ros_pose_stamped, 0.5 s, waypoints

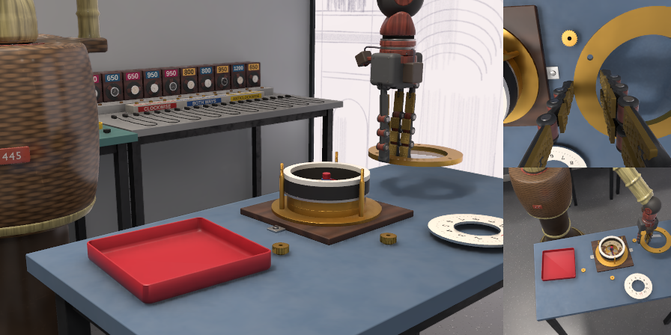R 409 658 91, 0 -2 -100, -26 97 -1, 33. Camera 1341 -67 334, -88 41 -23, 43 91 -1
pose: {position: {x: 0.4090, y: 0.6583, z: 0.0908}, orientation: {x: 0.131, y: -0.991, z: 0.008, w: 0.001}}
gripper: {position: 0.0330}

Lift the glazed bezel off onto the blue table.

pose: {position: {x: 0.4047, y: 0.6760, z: 0.0290}, orientation: {x: 0.132, y: -0.991, z: -0.002, w: -0.001}}
gripper: {position: 0.0242}
